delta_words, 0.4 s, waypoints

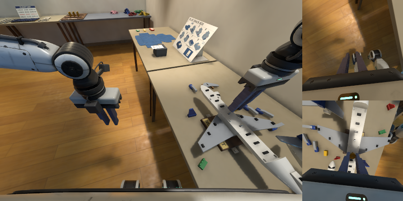R 332 315 241, -1 100 0, -96 -1 -28, 23. L -161 366 208, 0 100 0, 100 0 -2, 25. Base. Head 0 49. Camera 476, 0 75 66, 100 0 0

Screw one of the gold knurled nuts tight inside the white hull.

R down 8 tipaway 0 close 9 L right 0 B500500500 E500500
